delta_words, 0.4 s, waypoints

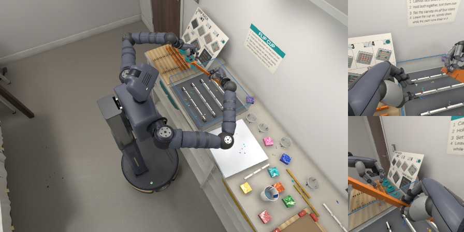R 237 1059 922, -60 67 44, 41 -21 88, 2, tips 14 36 124, 23 51 126, 6 54 125, -10 43 56, -22 42 51. L 136 1051 1048, 34 84 -43, -83 6 -56, 13, tips 15 -33 124, 24 -61 125, 6 -61 125, -10 -40 66, -21 -39 60. Base. Camera 1274, 0 87 50, 100 0 0

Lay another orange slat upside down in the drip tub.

R left 16 down 24 away 27 tipnear 4 ccw 17 tipright 19 close 2t505513496i500497498m500496498r500500500l501499501 L left 42 down 27 away 47 tipaway 20 tipleft 4 open 1t500500500i499499500m500500500r500500500l500500500 B500500500
